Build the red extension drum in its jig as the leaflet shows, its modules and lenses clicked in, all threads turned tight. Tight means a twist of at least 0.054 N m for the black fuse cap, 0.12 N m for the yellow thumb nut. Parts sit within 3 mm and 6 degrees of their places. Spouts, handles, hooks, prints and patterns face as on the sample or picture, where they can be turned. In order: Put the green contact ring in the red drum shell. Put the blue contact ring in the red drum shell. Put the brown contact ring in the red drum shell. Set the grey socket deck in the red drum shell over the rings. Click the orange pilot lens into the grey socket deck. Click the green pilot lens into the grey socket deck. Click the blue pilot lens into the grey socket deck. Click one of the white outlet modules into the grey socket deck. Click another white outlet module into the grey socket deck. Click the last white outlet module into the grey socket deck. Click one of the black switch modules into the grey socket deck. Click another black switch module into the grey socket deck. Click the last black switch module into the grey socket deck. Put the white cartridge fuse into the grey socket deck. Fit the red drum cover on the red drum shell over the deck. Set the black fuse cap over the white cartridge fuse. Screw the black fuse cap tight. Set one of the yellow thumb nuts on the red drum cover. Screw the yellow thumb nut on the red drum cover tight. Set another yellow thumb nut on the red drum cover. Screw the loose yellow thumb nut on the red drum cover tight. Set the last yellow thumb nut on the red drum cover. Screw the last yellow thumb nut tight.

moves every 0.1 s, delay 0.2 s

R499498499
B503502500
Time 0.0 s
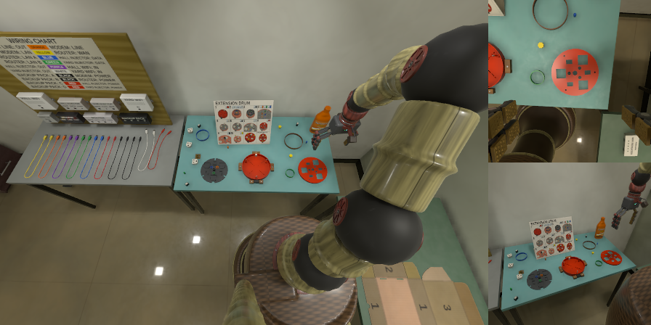C562 R595689370500600500600500507132e567543305

B510507500
B520513500
B528519500
B532521500
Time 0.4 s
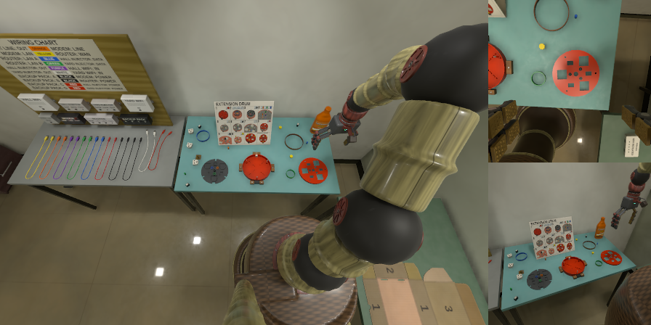C562 R594688371499600500600501507132e566543306

B530520500
B524516500
B514509500
hold
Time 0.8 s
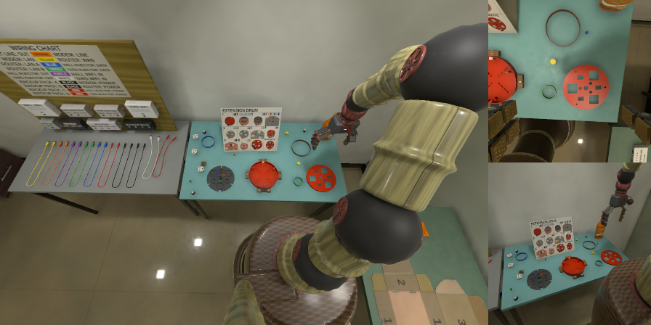C562 R595689369500600499600500507132e569543303

hold
hold
hold
hold
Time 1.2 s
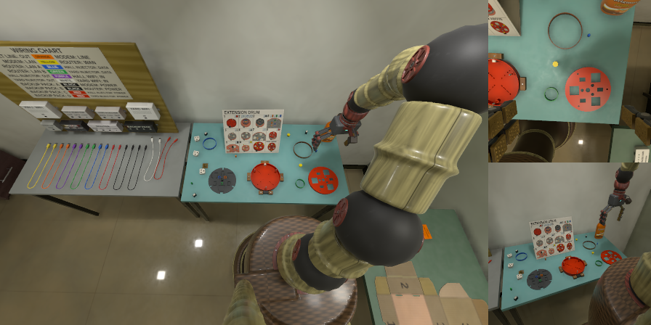C562 R595688369500600500600500507132e566542304

hold
hold
hold
hold
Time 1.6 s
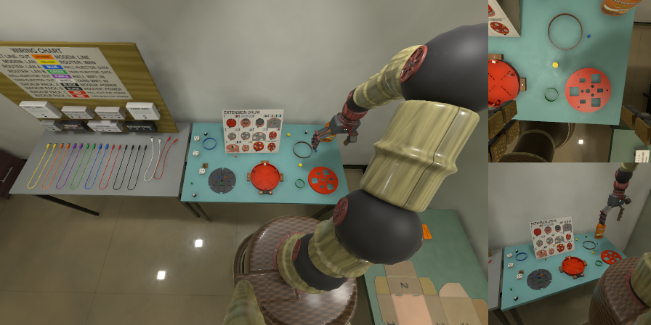C562 R595689370500600500600500507132e567543305

R499501499
R499506500e501510504
R499513500e500516503
R499518499e500522502
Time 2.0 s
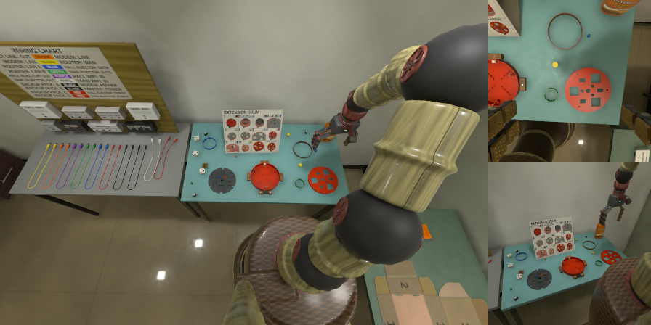C562 R595689370499600500600501507132e567543305

R499521498e501524503
R499526498e502526505
R500524499e501525505
R500521499e501524504
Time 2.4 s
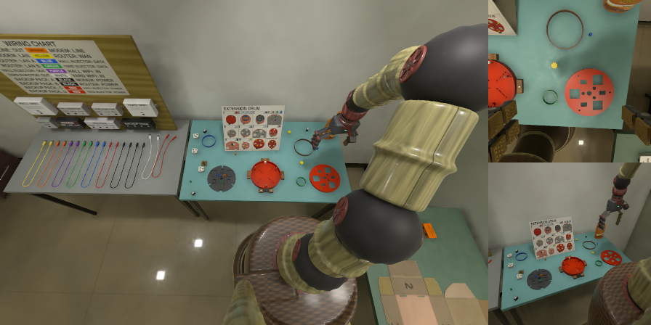C562 R595690370499600500600501507132e567543306

R500519499e500522502
R499520498e500523503
R499519499e500523503
R499518499e500522502
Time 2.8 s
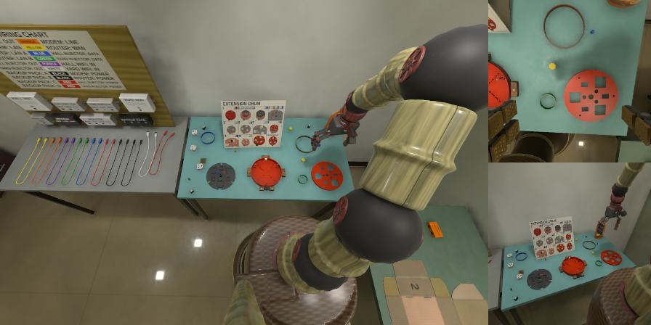C562 R595690370500600500600501507132e567544306

R499520499e500523503
R499520499e500523503
R499520499e501523503
R499518499e500522502
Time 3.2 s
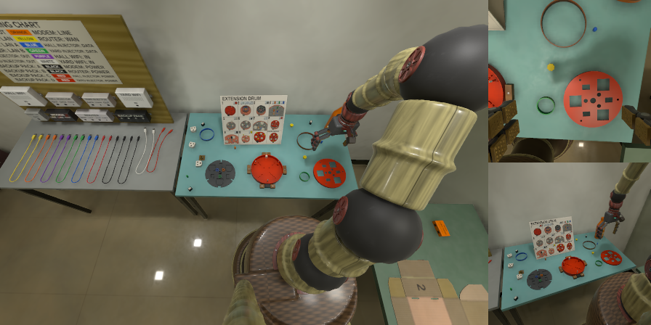C562 R595691370500600500600501507132e567543306

R499519499e500523503
R500518499e500522502
R500519499e500522502
R500519499e500523503
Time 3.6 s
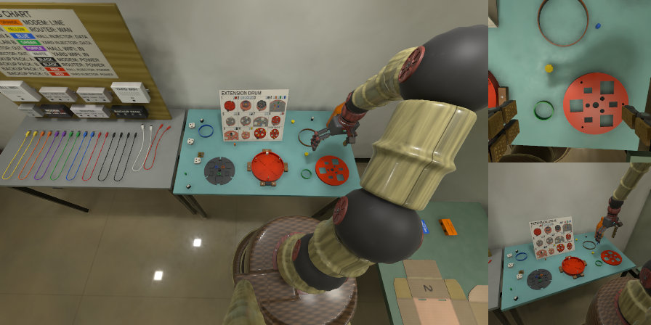C562 R595690370500600500600501507132e567543306

R499520499e500523503
R499520499e500523503
R499519499e500522503
R499517499e500521502
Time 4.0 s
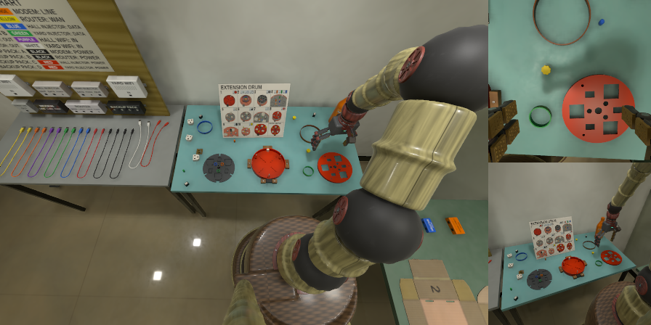C562 R595690370500600500600501507132e567543306

R499514499e499519500
R500509499e499516499
R500503499
hold
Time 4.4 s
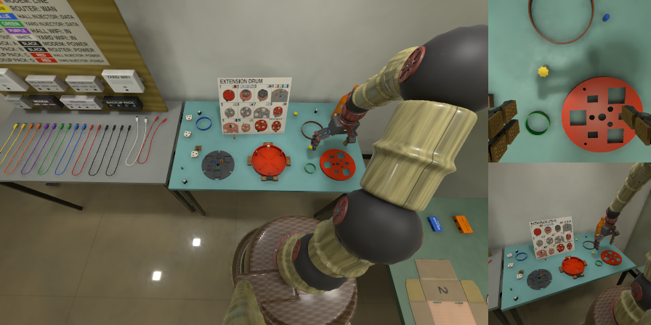C562 R595690370499600500600501507132e567543306

hold
hold
hold
hold
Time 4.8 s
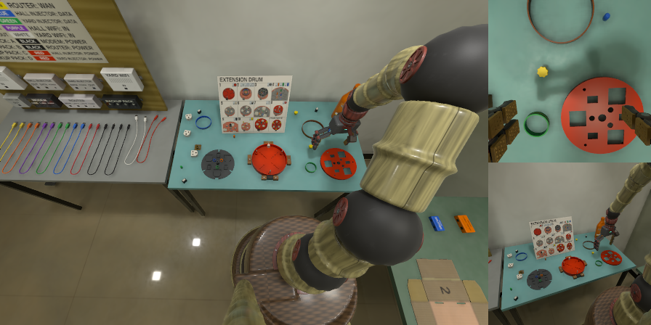C562 R595689370500600500600501507132e567543305

R498499497500500500460
R496501495500500500460
R492503491500500500460
R488505488
R484507484
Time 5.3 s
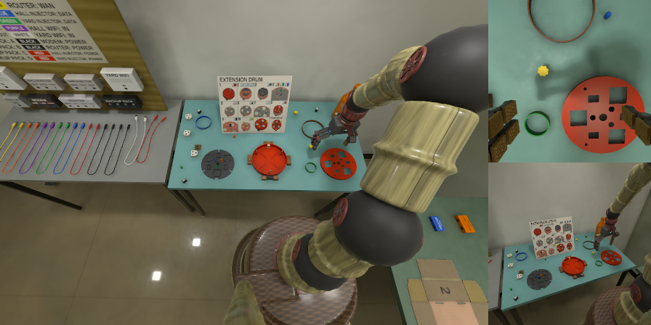C562 R594689369499600500600501507132e567543305

R482509481500500500460
R482510481501500500460
R482510481501500500460
R482511481500500500460
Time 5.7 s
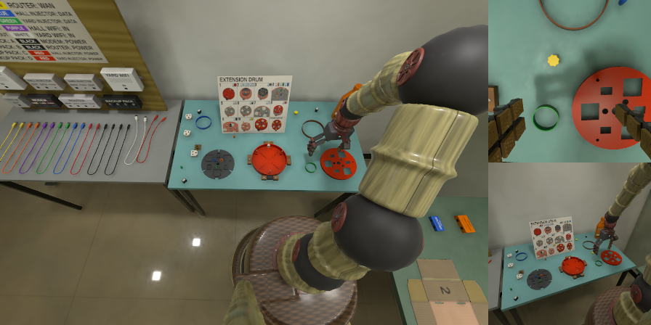C562 R589692364500600500600500507116e564542303

R483511482500500500468
R485512484
R488511487
R493508492
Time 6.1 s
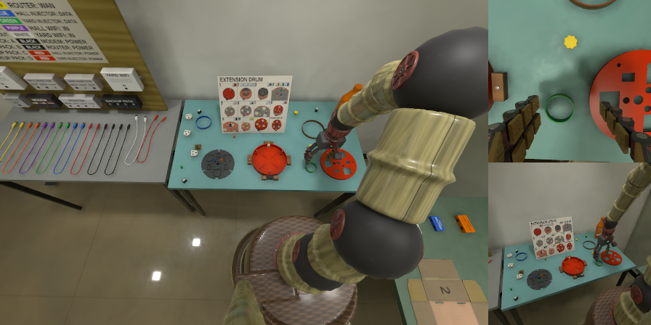C562 R582697357500600500600500507079e562542302

R496505495
R499501498
hold
hold
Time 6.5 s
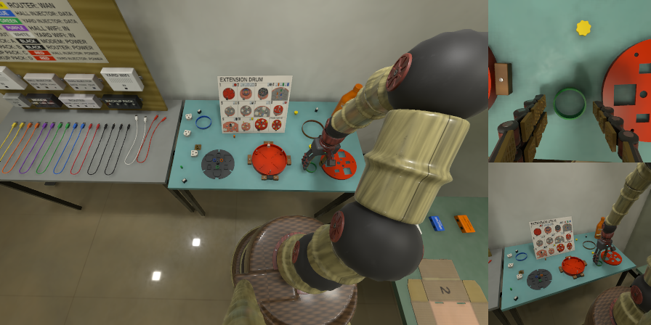C562 R578701353500600500600500507066e561543302

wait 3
R500498499
hold
hold
R500498499
hold
hold
R500501499
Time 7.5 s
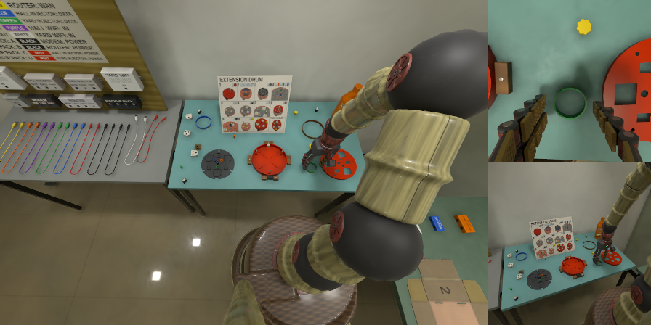C562 R578701353500600500600500507066e561543302

R500503500
R500507500
R500509500
R500509499
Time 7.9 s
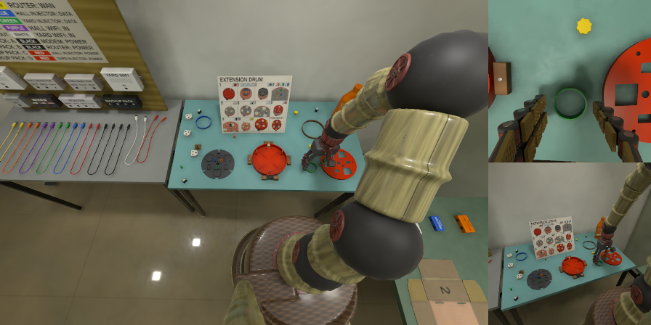C562 R578702353500600500600500507066e561543303

R500506499501500500481
hold
hold
hold
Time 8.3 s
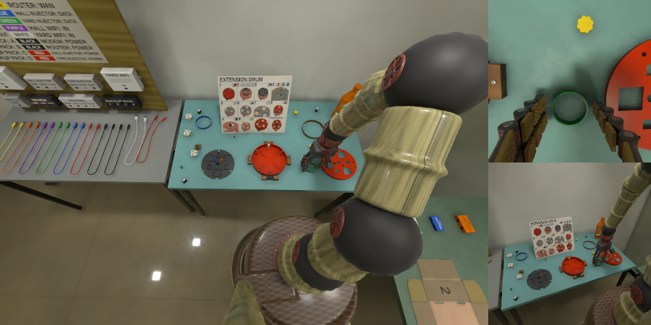C562 R578706353500600501600500507066e562545306

R500499499
hold
hold
hold
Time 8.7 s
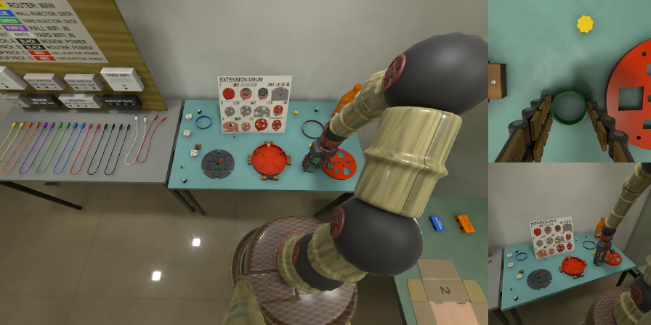C562 R578706353500600501600500507051e562545306

R500499499500500500495
R500496499
R499492499
R498484500
R496477500
R487470502
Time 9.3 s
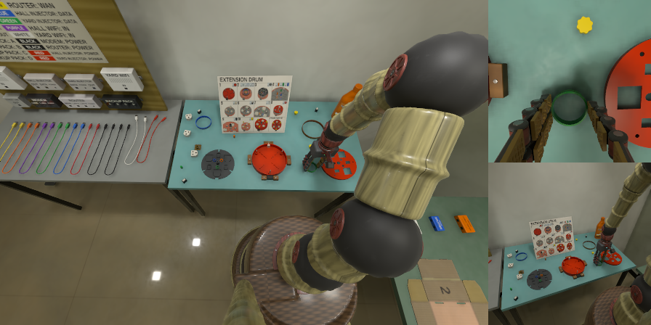C562 R578704353500600501600500507050e562545305

R474468504
R457472507
R445480509
R437488511
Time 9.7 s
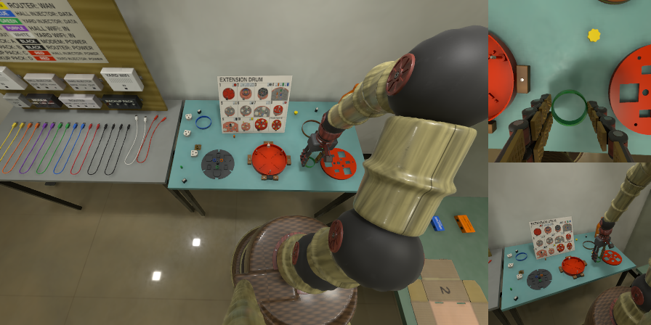C562 R571693355500600501600499507050e557539298

R435496511
R438502510
R445506508
R457508506
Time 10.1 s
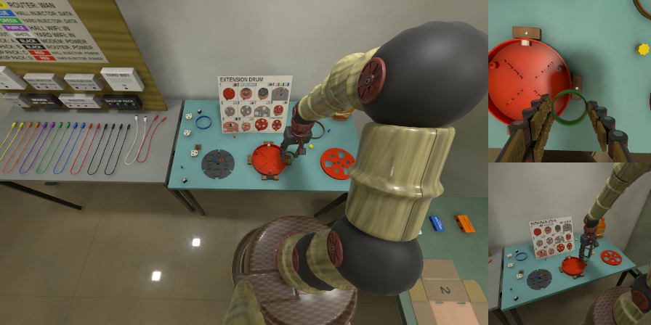C562 R547689360502600501600498507050e546537296

R470510504500501502500
R484509502
R493507501
hold
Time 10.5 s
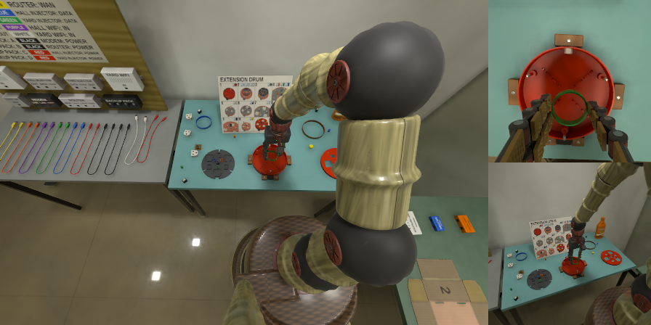C562 R531693362501600500600499506050e539539300

hold
hold
hold
hold
hold
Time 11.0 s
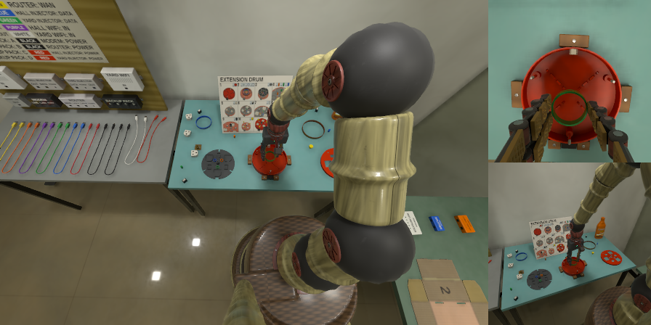C562 R530694363500600500600500506050e538541302

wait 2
R502500500
R502501501
R502504501499500501500
R502507501
R502510501
R501512501
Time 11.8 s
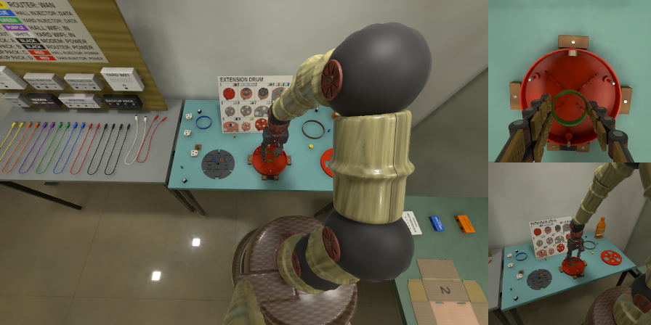C562 R530695363500600500600500506050e539541303

R501513500
R501514499
R501511499
R500509499
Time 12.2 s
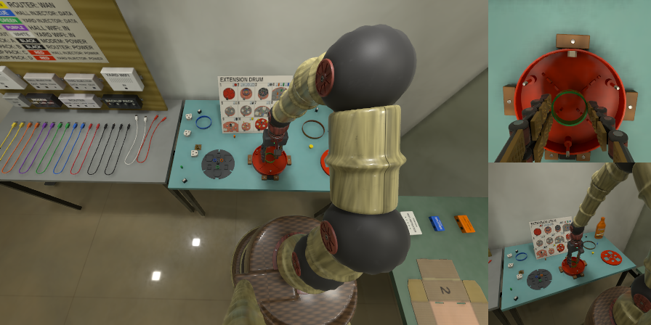C562 R531701364499600499600501506050e538544308

R500505499
R501503499
hold
hold
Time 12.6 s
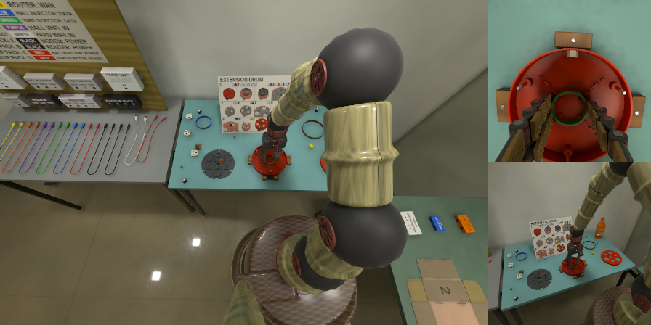C562 R531705364499600499600501506050e538547311

R501499499
hold
hold
hold
R501498499
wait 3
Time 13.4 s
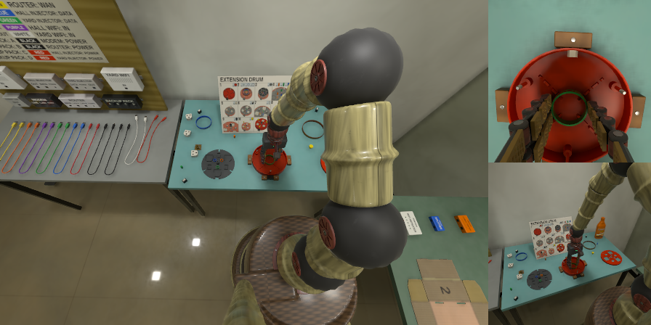C562 R531705364499600500600501506050e538547311

R500499499500500500510
R500499499500500500509
hold
R501498500
hold
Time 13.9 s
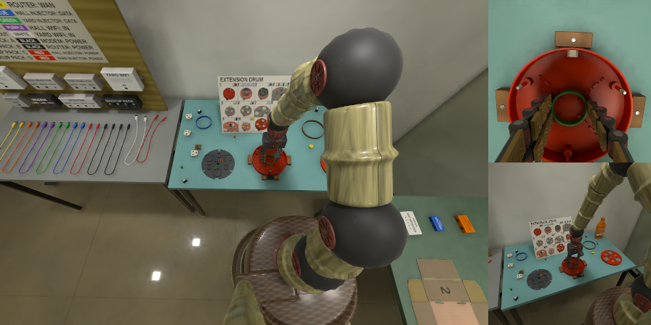C562 R531705364499600499600501506051e538547311

hold
hold
R501497499
R501493499
R501484499
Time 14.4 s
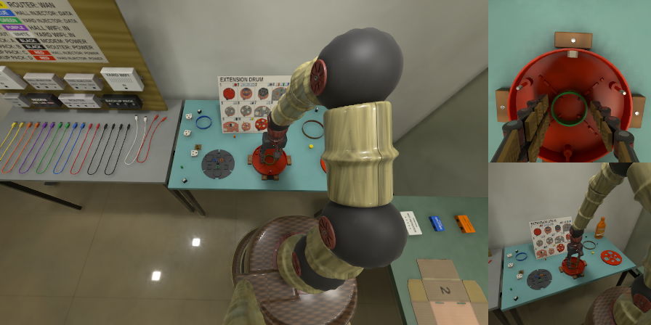C562 R531705364499600499600501506059e538547311

R499476499
R493471499
R484471499500499500500
R469475499
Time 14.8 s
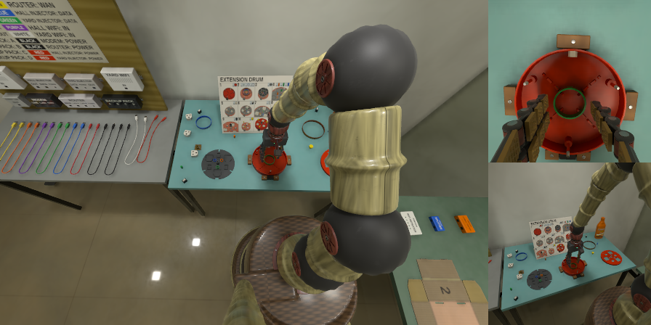C562 R530698364499600500600501506059e538544307

R455481500499499500539
R442488501499498500500
R435493504500497501500
R432496507500497501500
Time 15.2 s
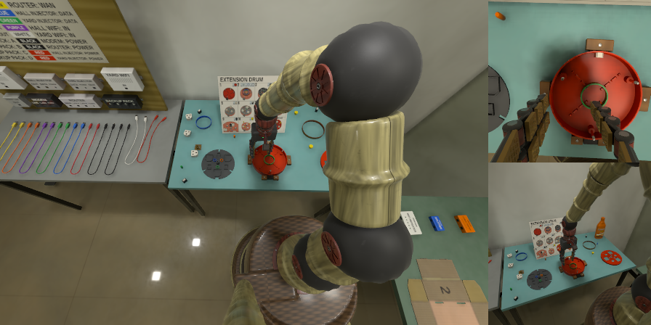C562 R516690364500600499600500507059e534540301

R433498512500497501500
R435499520500497501500
R438499528500497501500
R443499536500497501500
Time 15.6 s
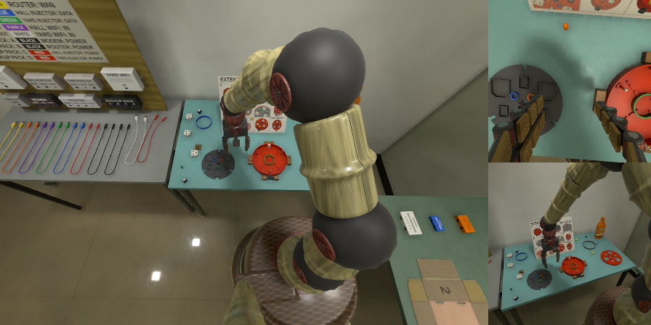C562 R489688369501600499599499512077e522543304

R448499543500497501500
R455500550501497502500
R461501555501497502500
R467504558501497501500
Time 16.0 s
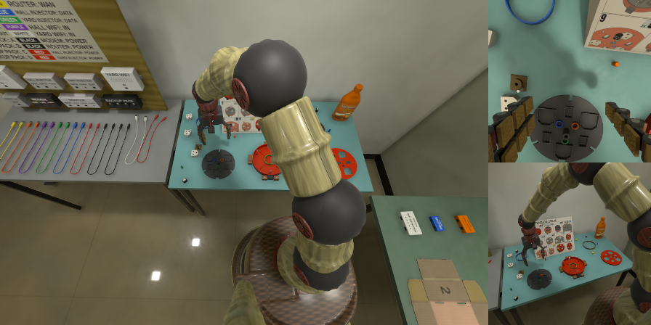C562 R467688384501600499599499516098e510552314

R471508558501497501500
R476515553501497501500
R482520546
R488522533502498500500
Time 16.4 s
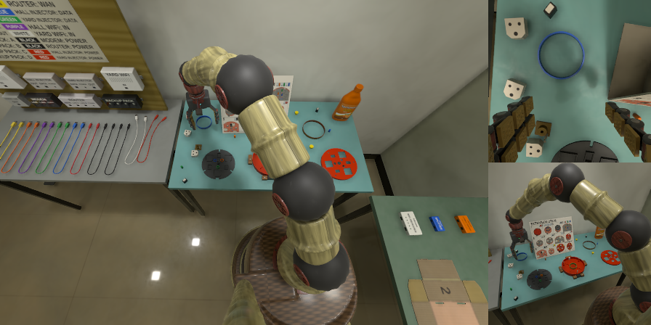C562 R454691407501600499598500520098e501567328

R494520521502498500500
R498514509
R500508503501499501500
hold
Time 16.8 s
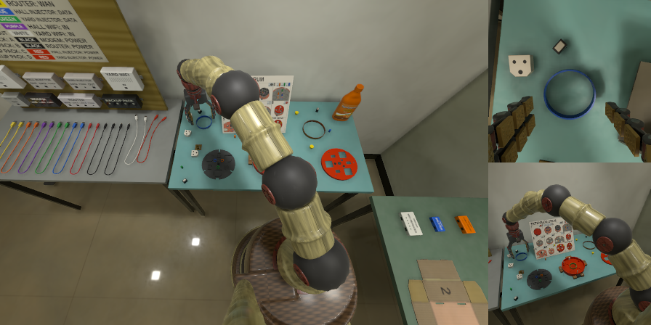C562 R449700419501600499597499523098e497583337

R501500500
hold
hold
hold
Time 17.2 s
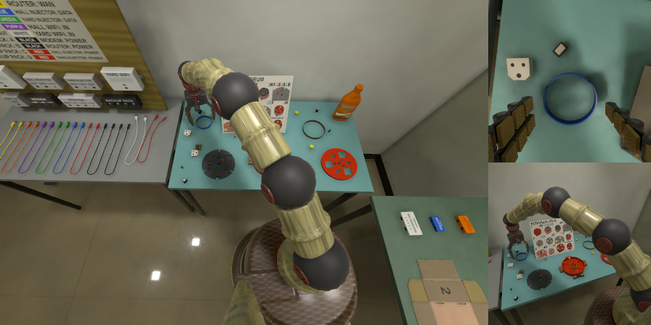C562 R449701420501600500597500524098e496585338

R501499499500497500500
R501499501500494500500
R500500502500491500500
R500502503500490500500
R500505502500491500500
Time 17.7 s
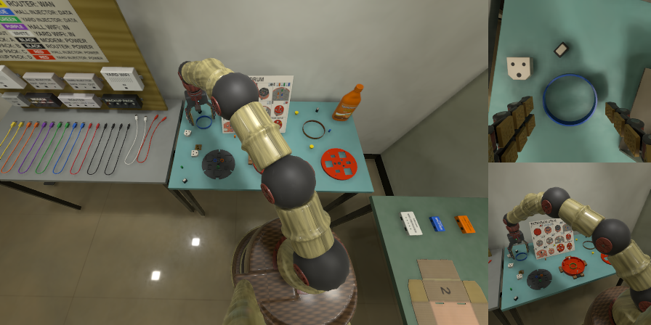C562 R449702421501600500596499529098e496586339

R501508501500493501500
R501509500
R501508499501499500481
R501504499
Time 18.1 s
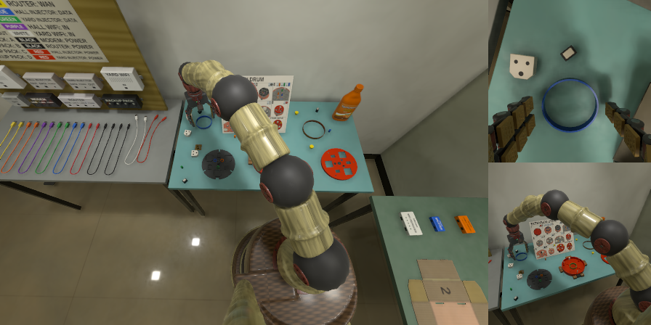C562 R449704422500600500592500539098e496588340

hold
hold
R501497500
hold
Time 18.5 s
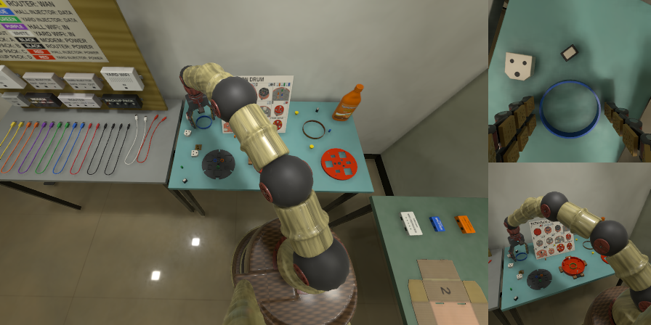C562 R449707421501600500592499540093e495589340

R501498499500500500494
hold
R501497499
R501495499
